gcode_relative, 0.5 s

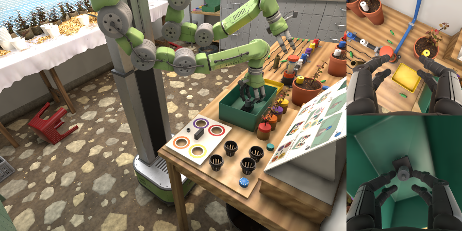R 502 159 75, 0 0 -100, -94 35 0, 33, tips 19 -25 147, 18 25 146, -18 25 146, -18 -24 146. L 548 427 253, 49 24 -84, 44 -90 1, 61, tips 19 39 147, 18 -39 147, -18 -39 147, -18 39 147. Base. Camera 803 -691 707, -55 55 -63, 77 63 -11

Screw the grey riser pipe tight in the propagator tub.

T1 G91 G1 X-17.3 Y-4.1 Z0.1 A0.0 B0.1 C59.8 S33.5
T2 G91 G1 X0.0 Y0.0 Z0.0 A0.0 B0.0 C0.0 S61.3
